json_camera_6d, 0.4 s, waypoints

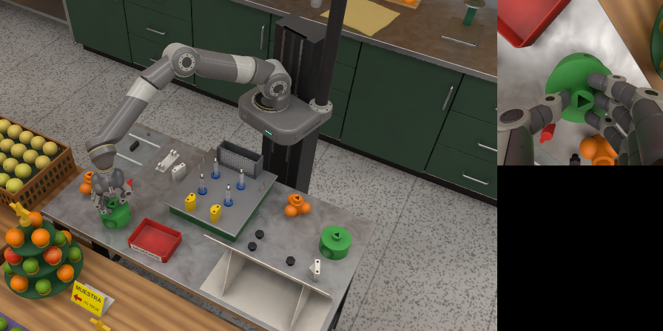R -495 136 1890, -4 69 72, -94 21 -26, 29, tips 0 -24 175, 30 19 176, 0 28 179, -30 18 176. Base. Camera 1572, 4 -69 -72
{"arm": {"position": [-0.495, 0.136, 1.890], "rotation": [0.333, 0.690, -0.643, -0.942, 0.212, -0.261], "gripper": 0.029, "thumb": [0.000, -0.024, 0.175], "index": [0.030, 0.019, 0.176], "middle": [0.000, 0.028, 0.179], "ring": [-0.030, 0.018, 0.176]}, "base": [0.000, 0.000, 0.000]}

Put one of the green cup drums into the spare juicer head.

{"arm": {"position": [-0.430, 0.073, 1.851], "rotation": [0.278, 0.700, -0.658, -0.959, 0.169, -0.225], "gripper": 0.014, "thumb": [0.000, -0.015, 0.172], "index": [0.030, 0.018, 0.176], "middle": [0.000, 0.014, 0.175], "ring": [-0.030, 0.017, 0.176]}, "base": [0.000, 0.000, 0.000]}
